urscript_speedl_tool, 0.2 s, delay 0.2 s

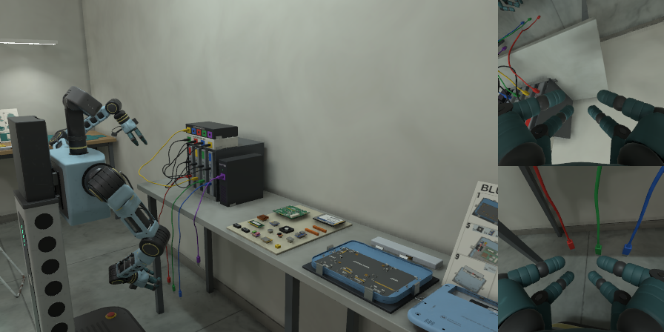R -428 913 1574, 53 52 67, 71 17 -69, 36, tips 19 -26 111, 19 26 111, -19 18 131, -19 -18 131. L -539 348 1905, 50 85 16, -31 0 95, 37, tips 19 27 111, 19 -26 111, -19 -19 131, -19 18 131. Base. Camera 1324, 0 24 97, 100 1 0

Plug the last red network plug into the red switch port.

speedl(in_tool([0.037, -0.009, 0.082, 0.18, 0.12, -0.25]), a=5) # right
rq_move(172) # right
set_thumb([0.000, 0.000, 0.000]) # right
set_index([0.000, 0.000, 0.000]) # right
set_middle([0.000, 0.000, 0.000]) # right
set_ring([0.000, 0.000, 0.000]) # right
speedl(in_tool([0.000, 0.000, 0.000, 0.00, 0.00, 0.00]), a=5) # left
rq_move(170) # left
set_thumb([0.000, 0.000, 0.000]) # left
set_index([0.000, 0.000, 0.000]) # left
set_middle([0.000, 0.000, 0.000]) # left
set_ring([0.000, 0.000, 0.000]) # left
set_base([0.000, 0.000, 0.00])
